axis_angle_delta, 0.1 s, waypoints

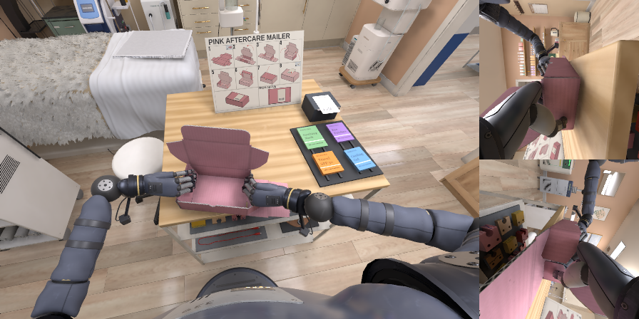R 417 -94 917, 85 21 -48, -19 98 9, 0, tips 15 43 124, 22 55 126, 4 54 125, -13 54 122, -27 51 109. L 461 116 918, 60 -54 -59, 51 83 -25, 20, tips 14 -29 123, 21 -67 123, 4 -63 122, -13 -71 121, -28 -73 110. Base. Head -8 54. Camera 120 -9 1482, 58 -8 -81, -14 -99 0

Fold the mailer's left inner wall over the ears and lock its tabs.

right position: 0.2 0.0 -1.2; rotation: -0.40 -0.77 -0.50 2.1; thumb: 0.5 3.2 -1.8; index: -0.3 -1.9 -0.9; middle: 0.0 -0.8 -0.4; ring: 0.1 -0.5 -0.2; little: 0.0 0.0 0.0
left position: 0.2 -0.2 -0.2; rotation: 0.70 -0.10 0.71 1.4; gripper: 0.0; thumb: 0.5 -3.1 -1.2; index: 0.0 0.7 -0.1; middle: 0.0 0.5 -0.1; ring: 0.0 0.5 0.0; little: 0.0 0.5 0.0
base: 0.0 0.0 0.0
